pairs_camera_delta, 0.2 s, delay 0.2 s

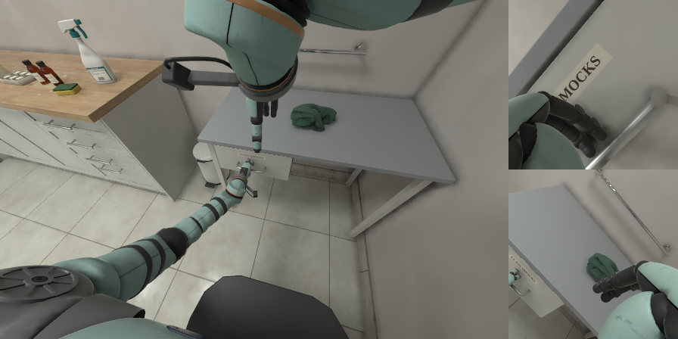R 17 -75 304, 4 62 79, 24 -77 59, 81, tips 13 -10 103, 18 89 104, 3 90 105. L -19 -5 835, 18 -2 98, -15 99 5, 28, tips 11 -17 103, 21 -61 106, 3 -56 105. Base. Head 14 43. Camera 720, -4 -61 -79

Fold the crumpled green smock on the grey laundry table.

R: position x=+0 y=+0 z=+1 rotation rx=-0.1 ry=+0.0 rz=+0.0 | L: position x=+1 y=+1 z=-3 rotation rx=+0.3 ry=+0.3 rz=+0.3 grip=+11 thumb thumb_x=+1 thumb_y=+3 thumb_z=+1 index index_x=-2 index_y=-3 index_z=-1 middle middle_x=+0 middle_y=-10 middle_z=+1 | base forward=+0 left=+0 turn_left=+0.0
